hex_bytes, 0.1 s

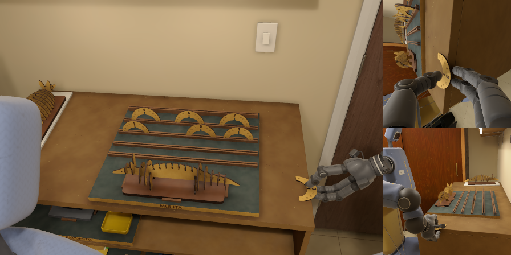R 357 896 741, -81 58 8, 58 81 -6, 22, tips 0 -23 177, 15 22 178, -15 21 178. Base. Camera 905, -2 65 76, 100 4 0

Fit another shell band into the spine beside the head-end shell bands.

8047EB801800800800D9E800800800800800800800800800800800800
